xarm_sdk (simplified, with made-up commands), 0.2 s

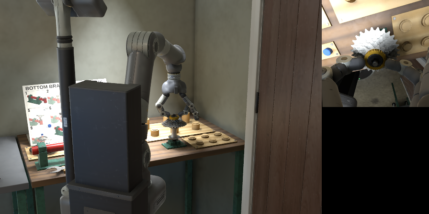R 575 26 139, 0 0 -100, 48 -88 1, 37, tips 0 -31 158, 30 109 169, 0 29 160, -30 99 174. Base. Camera -1137 -600 683, 89 36 -26, 37 -93 -1
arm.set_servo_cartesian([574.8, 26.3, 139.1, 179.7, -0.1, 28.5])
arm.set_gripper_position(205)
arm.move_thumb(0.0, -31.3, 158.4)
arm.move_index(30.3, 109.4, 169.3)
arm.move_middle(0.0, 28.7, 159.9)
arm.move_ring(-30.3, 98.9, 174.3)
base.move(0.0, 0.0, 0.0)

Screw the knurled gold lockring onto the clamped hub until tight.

arm.set_servo_cartesian([574.9, 26.2, 138.7, 179.7, -0.1, 22.0])
arm.set_gripper_position(123)
arm.move_thumb(0.0, -18.4, 152.3)
arm.move_index(30.3, 108.3, 169.5)
arm.move_middle(0.0, 10.6, 151.9)
arm.move_ring(-30.3, 96.3, 175.7)
base.move(-0.1, 0.0, 0.0)
